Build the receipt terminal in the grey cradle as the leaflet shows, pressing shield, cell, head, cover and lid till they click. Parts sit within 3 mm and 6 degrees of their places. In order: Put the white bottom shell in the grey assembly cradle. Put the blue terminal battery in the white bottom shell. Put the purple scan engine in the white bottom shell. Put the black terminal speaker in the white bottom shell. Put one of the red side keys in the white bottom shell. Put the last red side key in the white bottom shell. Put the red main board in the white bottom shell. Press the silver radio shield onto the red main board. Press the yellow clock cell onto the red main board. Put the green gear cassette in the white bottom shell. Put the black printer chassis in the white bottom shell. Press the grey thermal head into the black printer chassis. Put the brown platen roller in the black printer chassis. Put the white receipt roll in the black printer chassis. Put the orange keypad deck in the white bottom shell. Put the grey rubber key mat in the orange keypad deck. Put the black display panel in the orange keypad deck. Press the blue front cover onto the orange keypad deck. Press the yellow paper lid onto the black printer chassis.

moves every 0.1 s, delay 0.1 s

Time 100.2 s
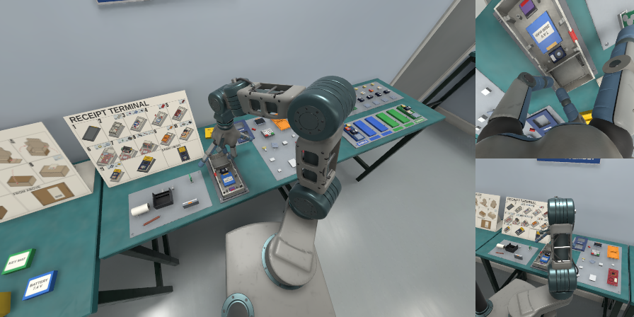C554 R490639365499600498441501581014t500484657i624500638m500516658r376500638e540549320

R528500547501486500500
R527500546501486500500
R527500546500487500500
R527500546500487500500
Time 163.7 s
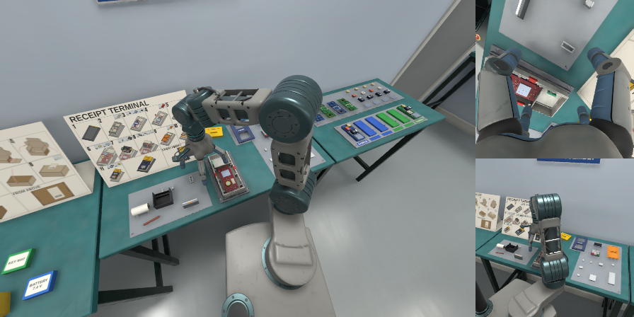C554 R466639349500600500485500599156t500413658i587500658m500587658r413500658e525548317

R486500487500515500500t500504500i499500500m500498500r502500500
R485500486500515500500t500501500i498500500m500497500r504500500
R485500486500515501500t500503499i498500499m500498499r502500499
R486500487500515501500t500510499i491500499m500490499r510500499
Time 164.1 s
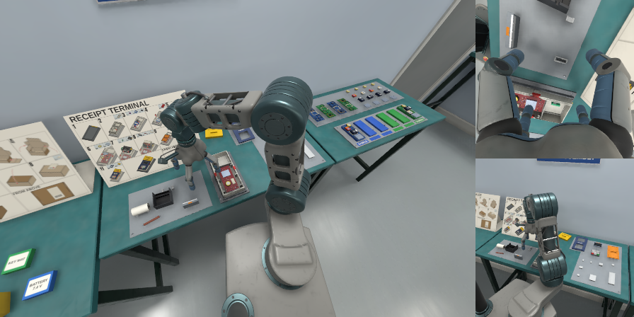C554 R459639344500600500508500600148t500417658i584500658m500583658r416500658e521548316

R486500487500515500500t500510499i491500499m500490499r510500499
R485500487500515500500t500512500i490500500m500489500r511500500
R485500487500514500500t500505500i489500500m500490500r511500500
R486500487500514500500t500505500i489500500m500488500r512500500
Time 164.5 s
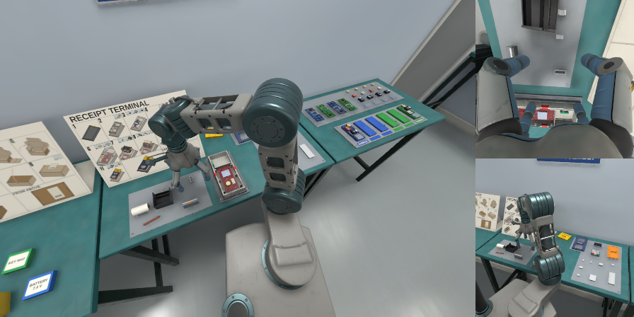C554 R452639337500600500533500594122t500430657i572500658m500571658r429500658e517548315

R486500487500515500500t500505500i490500500m500496500r504500500
R485500487500515500500t500501500i500500499
R485500487500515500500t500505500i496500500m500495500r505500500e491503500
R485500487500515501500t500505500i496500500m500496500r505500500e491503500
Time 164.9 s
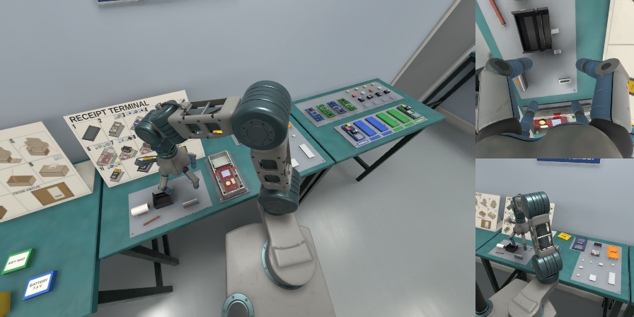C554 R447639332500600500551499586112t500434657i563500658m500565658r435500658e512548313

R487500487499515501500t500512500i489500500m500489500r511500500
R485500486499514500500t500512500i488500500m500488500r512500500
R485500487500515500500t500501500i499500500m500499500r502500500
R485499487500515500500t500503499i494500499m500494499r506500499
